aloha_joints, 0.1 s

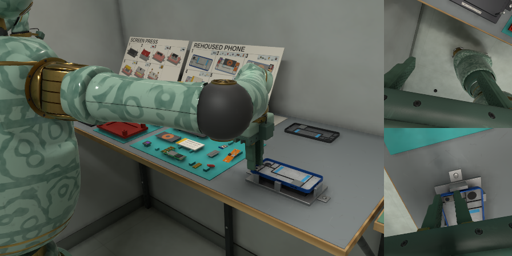R joints 85 87 -81 109 117 -101 -27, 408 -478 45, 0 -3 -100, 99 -16 1, 21. L joints 103 83 -66 127 164 -144 104, 354 374 212, 0 0 -100, 0 -100 0, 110. Torso joints 261. Base. Camera -289 -800 463, 74 55 -38, 57 -82 -7
[1.799, 1.453, -1.144, 2.213, 2.858, -2.511, 1.809, 1.00, 1.480, 1.524, -1.417, 1.905, 2.034, -1.759, -0.477, 0.20, 0.261, 0.000, 0.000, 0.000]

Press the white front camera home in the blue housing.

[1.799, 1.453, -1.144, 2.213, 2.858, -2.511, 1.809, 1.00, 1.484, 1.527, -1.413, 1.905, 2.041, -1.769, -0.476, 0.19, 0.261, 0.000, 0.000, 0.000]
